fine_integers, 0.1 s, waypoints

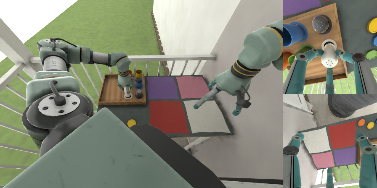R 453 -12 341, 0 0 -100, 0 100 0, 142, tips 0 -82 147, 71 41 147, -71 41 147. L 373 443 120, 0 -1 -100, -53 -85 1, 36, tips 0 25 146, 23 -13 146, -23 -14 146. Base. Head 41 53. Camera 79 50 703, 45 40 -80, 66 -75 0
45283,-1242,34097,-44,-31384,8,14210,0,-8181,14668,7069,4080,14674,-7069,4080,14674,37327,44251,11954,30076,-8698,96,3610,0,2515,14647,2276,-1349,14600,-2285,-1351,14630,0,0,0,7191,9214

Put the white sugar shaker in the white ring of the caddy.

45251,-1246,34122,-51,-31394,-9,14210,0,-8180,14669,7068,4079,14675,-7068,4079,14675,37435,44205,11357,30086,-8720,156,2112,0,1177,14148,715,-421,13906,-686,-348,13925,19,49,-12,7172,9200
